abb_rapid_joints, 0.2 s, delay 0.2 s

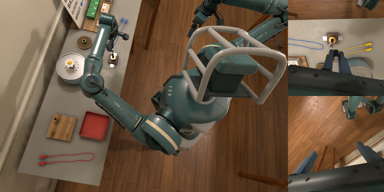R joints 34 129 -12 136 131 -85 28, 233 -346 300, 0 0 -100, 0 100 0, 110. L joints 97 7 -95 68 -82 88 -103, 524 -6 170, 0 0 -100, -28 96 0, 15. Torso joints 355. Base. Camera 117 338 1026, 10 -29 -95, -75 -65 12
T_ROB_R: MoveAbsJ [33.5,128.7,-11.5,135.6,131.3,-85.2,28.1], vmax, fine, tool0;
T_ROB_R: g_MoveTo 110.0;
T_ROB_L: MoveAbsJ [96.5,6.7,-95.2,67.6,-82.4,88.4,-103.2], vmax, fine, tool0;
T_ROB_L: g_MoveTo 14.9;
Set_torso [355.4];
Set_base [0.0,0.0,0.0];

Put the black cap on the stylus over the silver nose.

T_ROB_R: MoveAbsJ [33.6,128.7,-11.6,135.6,131.3,-85.2,28.1], vmax, fine, tool0;
T_ROB_L: MoveAbsJ [96.3,3.5,-95.1,63.5,-82.6,88.4,-104.0], vmax, fine, tool0;
T_ROB_L: g_MoveTo 0.3;
Set_base [0.0,0.2,0.0];
